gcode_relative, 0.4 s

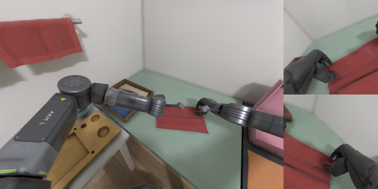R 592 -229 801, 22 16 -96, 97 5 23, 14, tips 15 27 125, 15 67 125, 7 44 74, -10 40 66, -21 39 59. L 582 -15 802, 24 -13 -96, -97 -5 -23, 16, tips 15 -24 125, 15 -67 126, 6 -43 74, -10 -41 66, -21 -39 60. Base. Head 12 32. Camera 168 17 1263, 73 17 -66, 20 -98 -4

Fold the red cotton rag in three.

T1 G91 G1 X8.7 Y1.0 Z-2.0 A-0.4 B4.8 C0.0 S15.2
T2 G91 G1 X8.3 Y0.1 Z-0.9 A-0.2 B4.7 C0.0 S13.5
T2 M100 (thumb) 0.2 -2.4 -0.4
